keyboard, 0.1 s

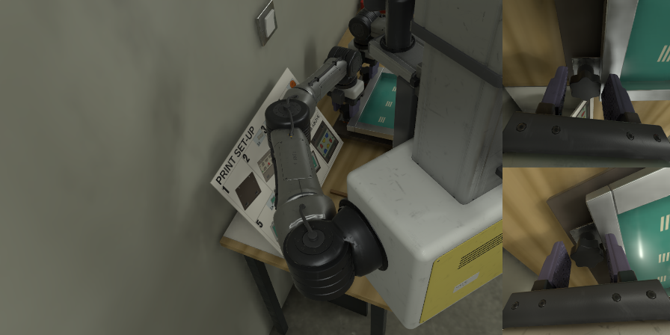R 181 959 1158, 0 100 0, 77 0 -64, 46. L 98 959 998, 0 100 0, 77 0 -64, 46. Base. Camera 1041, -15 75 64, 98 20 0

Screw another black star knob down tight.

R> q5 L> q5
